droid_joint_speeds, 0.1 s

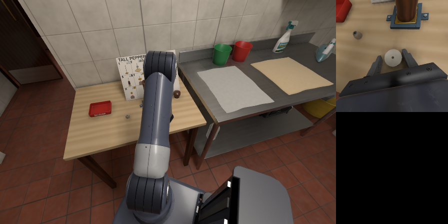R joints 76 57 106 117 35 22, 282 -426 16, 62 -35 -70, -50 -87 0, 58. Torso joints 522. Camera -32 79 745, 23 -62 -75, -93 -35 0

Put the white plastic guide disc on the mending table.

[0.00, 0.00, 0.00, 0.00, 0.00, 0.00, 0.39, 0.000]
